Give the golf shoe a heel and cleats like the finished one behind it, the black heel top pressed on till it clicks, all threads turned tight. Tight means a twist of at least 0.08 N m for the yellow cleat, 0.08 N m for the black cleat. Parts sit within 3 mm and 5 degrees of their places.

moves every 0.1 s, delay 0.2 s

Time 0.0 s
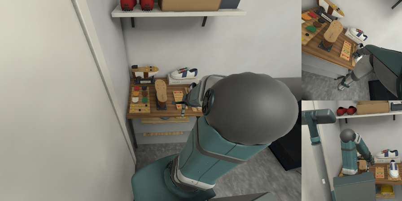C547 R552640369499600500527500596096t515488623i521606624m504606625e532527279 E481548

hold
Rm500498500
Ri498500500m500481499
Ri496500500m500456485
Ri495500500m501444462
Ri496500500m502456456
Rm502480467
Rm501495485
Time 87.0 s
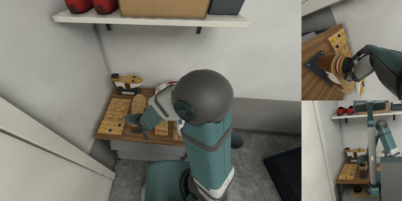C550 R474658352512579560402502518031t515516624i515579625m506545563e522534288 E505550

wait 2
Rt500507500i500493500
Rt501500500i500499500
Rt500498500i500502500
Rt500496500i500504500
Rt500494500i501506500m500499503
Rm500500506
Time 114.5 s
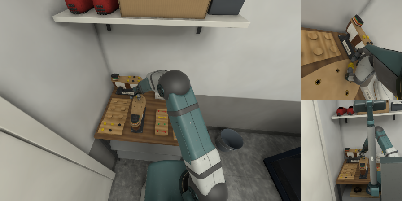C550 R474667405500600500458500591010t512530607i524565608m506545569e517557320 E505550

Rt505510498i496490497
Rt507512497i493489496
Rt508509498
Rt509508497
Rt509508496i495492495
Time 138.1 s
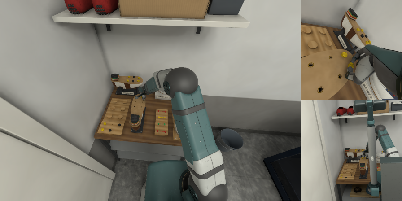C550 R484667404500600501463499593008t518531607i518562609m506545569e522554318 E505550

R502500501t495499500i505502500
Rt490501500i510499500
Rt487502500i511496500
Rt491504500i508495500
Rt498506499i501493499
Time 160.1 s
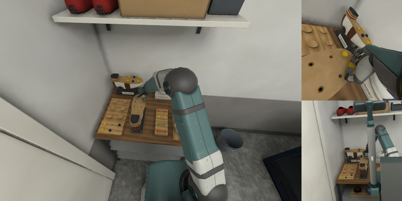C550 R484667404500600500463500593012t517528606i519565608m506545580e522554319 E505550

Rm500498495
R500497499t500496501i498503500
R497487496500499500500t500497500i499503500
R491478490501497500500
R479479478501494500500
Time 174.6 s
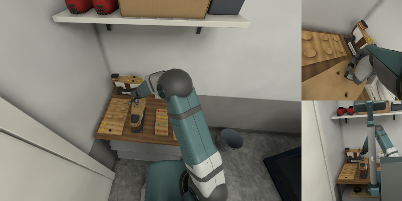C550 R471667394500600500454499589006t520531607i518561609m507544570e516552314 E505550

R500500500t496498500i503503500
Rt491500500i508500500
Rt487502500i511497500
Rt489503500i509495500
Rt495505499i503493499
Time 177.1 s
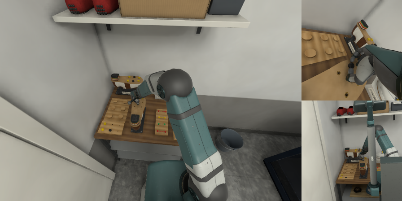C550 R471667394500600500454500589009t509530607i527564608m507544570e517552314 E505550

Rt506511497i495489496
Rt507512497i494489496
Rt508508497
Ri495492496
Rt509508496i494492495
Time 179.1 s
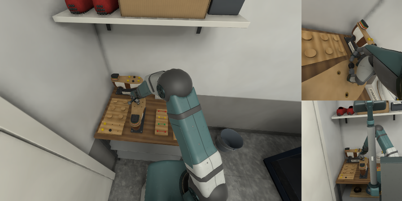C550 R471667394500600500454500589008t507530607i529562608m507544570e517553314 E505550

Rt507512497i493488496
Rt508508498i495492497
Rt509508497i495492496
Rt509508496
Rt508508495i495492494
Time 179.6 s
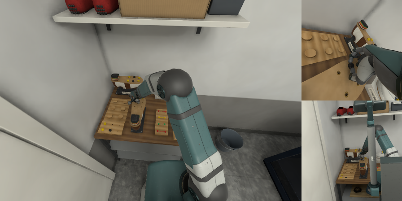C550 R471667394500600500454500589002t510534608i527558609m507544570e517552314 E505550

Rt508509495
Rt508509494i495492494
Rt508510494
Ri497490495
Rt505510495
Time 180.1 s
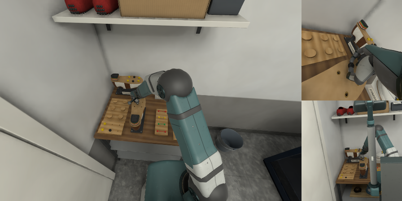C550 R471667394500600500454499589005t516532607i521561609m507544570e516552314 E505550

R499500500t502499499i498501499
Rt501497499i499504499
Ri499505500
R501500501t498498500i502503500
Rt492500500i507500500
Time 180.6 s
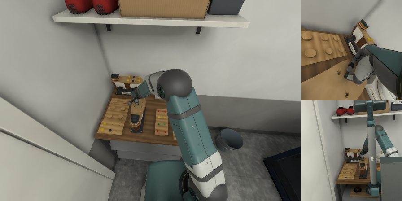C550 R471667394500600500454500589010t519530606i518564608m507544570e516553314 E505550

R501500500t488501500i511497500
Rt488503500i510496500
Rt494504500i505494499
Rt501508499i498491498
Rt507512497i494489496
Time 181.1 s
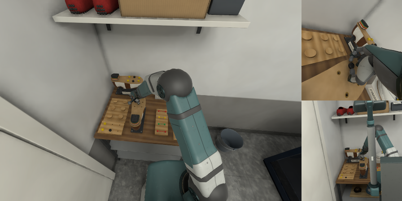C550 R471667394500600500454500589007t506531607i529561608m507544570e517553315 E505550

Rt509509497i494491496
hold
Rt508508496
Rt508508496i496492495
Rt508509495i495492495
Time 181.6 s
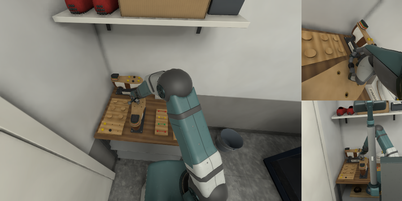C550 R471667394500600500454500589003t510533607i526558609m507544570e516552314 E505550

Rt509509495
Ri495491495
Rt507510495
R499500500
Rt502499499i499500499
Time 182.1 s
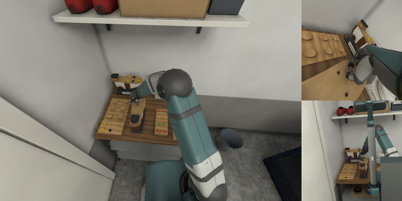C550 R471667394500600500454499589006t517532608i519561609m507544570e516552314 E505550

R500500500t502498499i500503499
Rt502497499i500505499
Rt499498500
R501500501t494499500i505502500
Rt489501500i509498500
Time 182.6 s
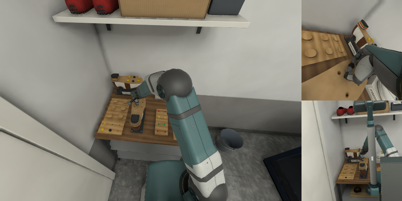C550 R471667394500600500454500589011t520529607i518565608m507544570e517553314 E505550

Rt487502500i511496500
Rt491504500i507495500
Rt499507499i501493499
Rt506511498i496489497
Rt508512496i494488495
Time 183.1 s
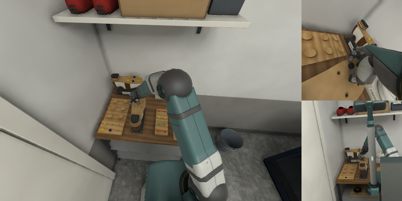C550 R471667394500600500454500589005t506532607i529560608m507544570e516553315 E505550

Rt508508497i495492496
hold
Rt508508496i494493495
Rt509508495
Rt509509495i495492495
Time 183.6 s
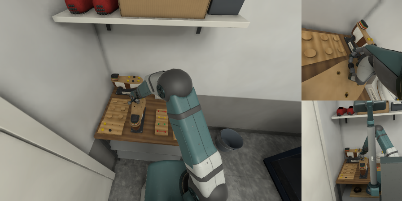C550 R471667394500600500454500589003t509533607i526558608m507544570e516553314 E505550

Rt509509495i495491495
Rt508510495
Rt507510494
Ri501490495
R500500500t502499499i500501499
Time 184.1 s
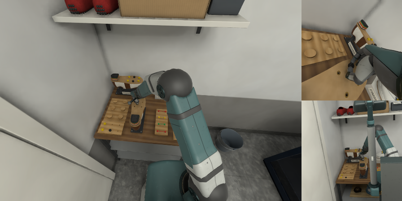C550 R471667394500600500454499589006t518532608i518561609m507544570e516553314 E505550

R500500500t502498499i500505500
Rt501497499
Rt497498500i503503500
Rt491500500i508500500
Rt487502500i511497500
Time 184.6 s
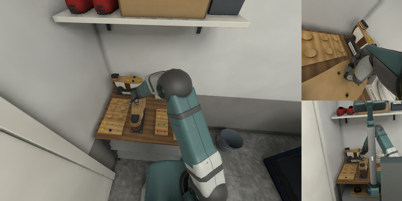C550 R471667394500600500454500589011t519529607i518565609m507544570e517553315 E505550

Rt489503500i509495500
Rt495505499i503494498
Rt503509498i497491497
Rt507512497i494489496
Rt509509498
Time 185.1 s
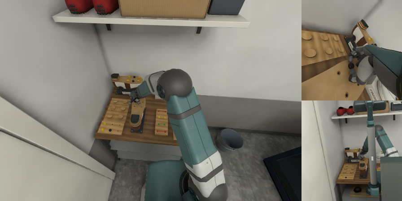C550 R471667394500600500454500589003t507533606i528558607m507544570e516553315 E505550

Ri495492496
Rt509508496
Ri494492495
Rt509509495
Rt509510494i495492494
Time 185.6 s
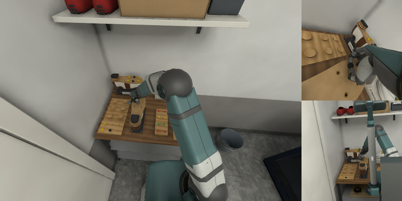C550 R471667394500600500454500589004t511533608i526558609m507544570e516552314 E505550

Rt508510494i496491494
Rt507511494
Ri499490495
Rt502499499i499500499
R500501500t502498499i500503500
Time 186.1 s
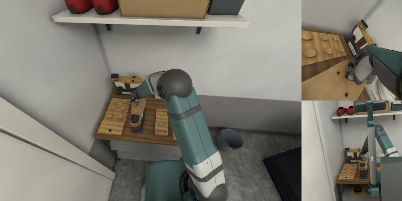C550 R471667394500600500454500589006t518532608i518561609m507544570e516552314 E505550

Rt502497499i500505500
Rt498498499i501504500
Rt493500500i506502500
Rt488502500i510498500
Rt488503500i511496500
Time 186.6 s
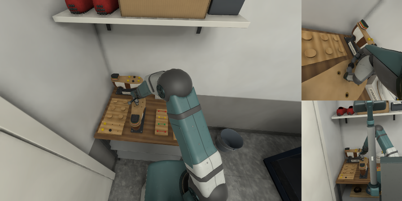C550 R471667394500600500454500589011t517529606i519565609m507544570e516553315 E505550

Rt493504500i506494500
Rt500507499i499492498
Rt506511497i495489496
Rt507511496i494489495
Rt508508497i495492496
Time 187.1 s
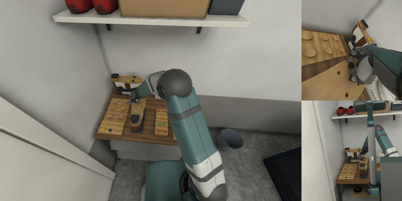C550 R471667394500600500454500589002t507534607i528557608m507544570e516553315 E505550

Rt508508496
Rt509508496i494492495
Rt509509496i494492495
Rt509509495
Rt510509494i495491494
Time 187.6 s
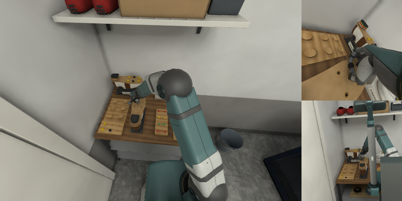C550 R471667394500600500454500589003t510533608i525559609m507544570e516553315 E505550

hold
Rt510510494i498490494
hold
Rt506506496i500493496
Rt506501498i499500498
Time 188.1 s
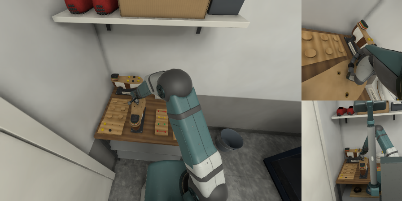C550 R470667394500600500454499589006t515532607i519561609m507544570e516553314 E505550

Rt505497499i498505499
hold
R501500501
R502500501t500499500
hold
hold
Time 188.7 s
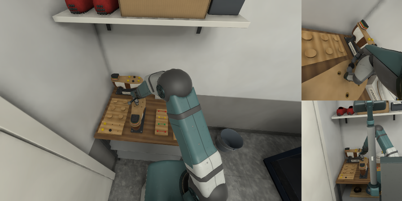C550 R471667394500600500454500589011t519529606i517566608m507544570e516553314 E505550

R500500500t499499500m500500502
Rt498498500i500501500m500499504
hold
Rt499501500i500499500
R500500499
Rt500505500i500495500
Rt500505500i501495500
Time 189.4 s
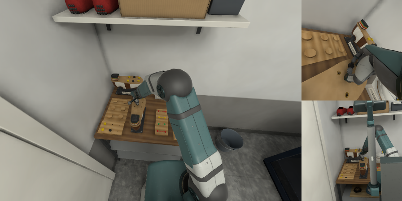C550 R471667394500600500454500589012t517528606i517566608m507543574e517553315 E505550

Ri501495500
Rt500498500i500499500
Rt500502498i500496498m500500499
R500500500t501507496i501492495m500500497
Rt501510495i502489494
Rm500500497
Rt501511495i502488494m500500497
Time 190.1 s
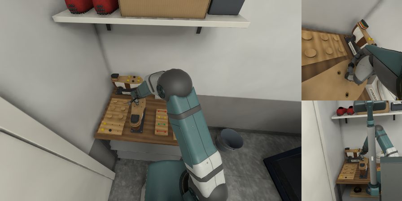C550 R471667394500600500454500589006t518531606i518562608m507543571e516553314 E505550

Rt501508497i502491496m500500497
Rt500504498i501494497m500500497
Rm500500497
Ri501494497m500500497
Rt501505498i501496498m500500502
Rt500498500i500504500m500500504
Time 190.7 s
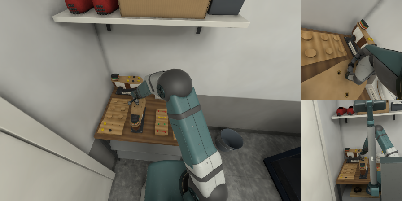C550 R471667394500600500454500589006t518532606i518562608m507543567e516553314 E505550

Rt499497500i501505500m500500505
Rt495498500i505504500m500500504
Rt491500500i509500500m500500503
Rt489502500i511496500
Rt492503500i508495500m500501502
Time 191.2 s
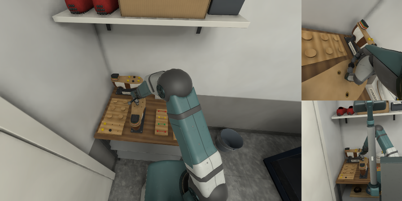C550 R471667394500600500454500589010t515529606i521566608m507543572e516553314 E505550

Rt498506499i502493499
Rt504510498i495490497
Rt507512497i493489496m500500501
Rt508508498m500500501
hold
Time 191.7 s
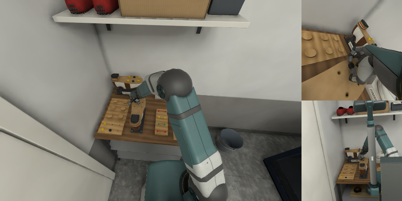C550 R471667394500600500454500589001t507535606i528558608m507544574e516552314 E505550

Rt509507496m500500501
Rt509508496i495493495
Rt510508496
Rt510508495
Ri496492495
Rt509509495i496492495
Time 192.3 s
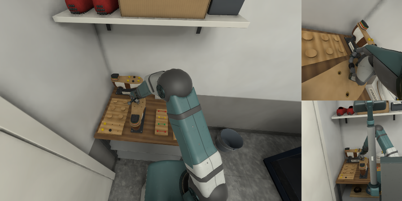C550 R470667394500600500453500589003t510534607i525559609m507544575e516552315 E505550

hold
Rt504507495i498493495
Rt503502497i499499497
Rt500497499i499505499m500500501
Rt500496500i499506500
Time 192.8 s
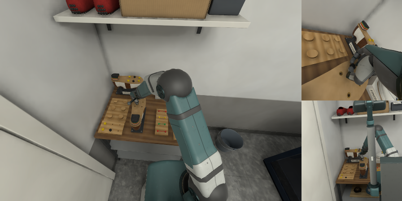C550 R470667393500600500453500588004t516533607i521560608m507544575e517552315 E505550

Rt499496500
Rt501498500i499502500
Ri498501500
R499500499t500499500i499500500
hold
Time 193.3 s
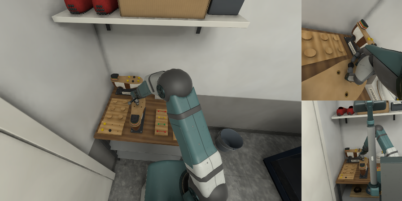C550 R471667394500600500454500589011t517529606i519566608m507544576e517552314 E505550

Rt500498501i499501500m500500498
hold
R500497500t500496500i498503500
R498486498500499499500i499503500
R494477494500498499500
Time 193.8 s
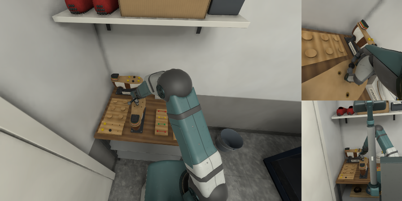C550 R471667394500600500454500589013t517527607i518567608m507544574e516552314 E505550

R482481482500495500500
R470491470500492500500
R464503465500491500500
R463511465499491500500
R463517465499491500500
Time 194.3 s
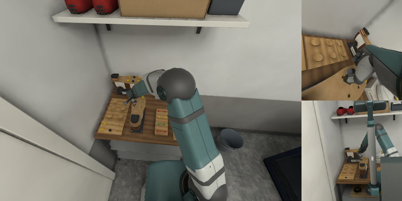C550 R462660385500600500446500584018t517524606i517570608m507544574e514548307 E505550

R464519465500490500500
R464521466500491500500
R465523466500491500500
R466524467500491500500
R467526467500492501500
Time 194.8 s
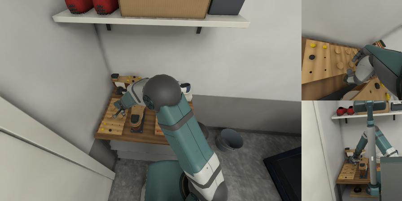C550 R443670367501600500432501574018t517524606i517570608m507544574e503552305 E505550

R468528469500492501500
R472529472500493500500
R479526480500495500500
R487521487500497500500
R494511493
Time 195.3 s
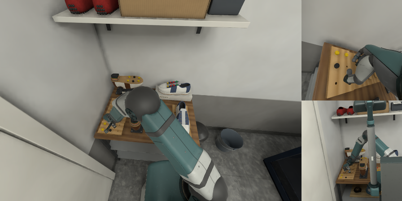C550 R427685352501600500422501563018t517524606i517570608m507544574e491562303 E505550

R498503497
hold
hold
R500500500500500500500
hold
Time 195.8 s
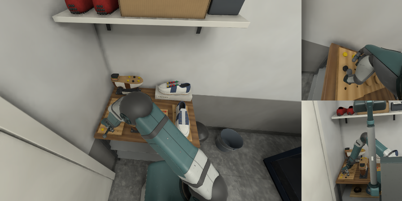C550 R424689349501600500421501561018t517524606i517570608m507544574e489564303 E505550

hold
R501509500
R501518500
R500520500
R500517500
R500510500
hold
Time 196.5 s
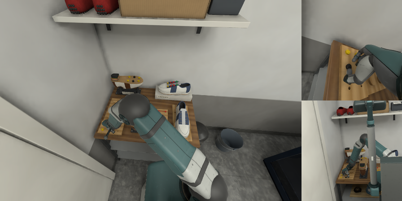C550 R424695349501600500421501561018t517524606i517570608m507544574e487569305 E505550

hold
Rt501505500i501495500
hold
hold
Ri500495500
Rt500501500i500495500
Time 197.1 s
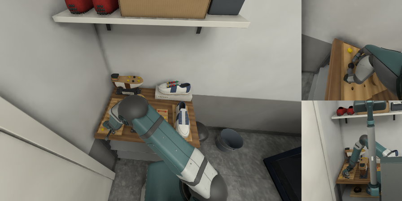C550 R424697349501600500421501561012t518528606i518565608m507544574e486570306 E505550

Rt500502500i500495500
Rt500503500i501495500
Rt500501499i500498499
Rt500505497i501495497m500500497
Rt501510495i502491494
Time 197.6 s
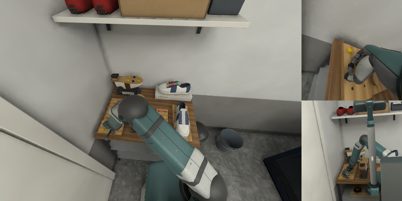C550 R424697349501600500421501561007t518530607i518560608m507544574e486570306 E505550

Ri502490494m500500497
Rt501511495i502488494m500500497
Rt500507497i501491496m500500497
Rt500504498i501493497m500500497
Rm500500497
